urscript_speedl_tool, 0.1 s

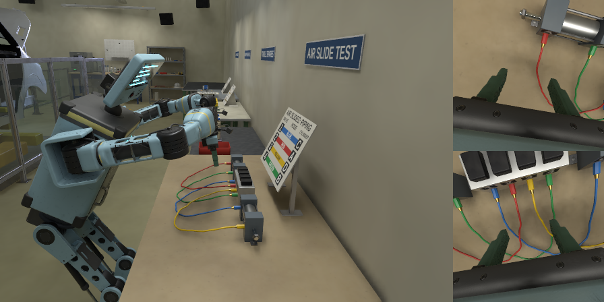R -36 448 1300, 18 98 1, 6 0 -100, 70. L -57 448 1674, 18 98 2, 5 1 -100, 70. Base. Camera 634, 1 30 96, 100 -3 0

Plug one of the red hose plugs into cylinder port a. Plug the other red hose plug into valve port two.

halt
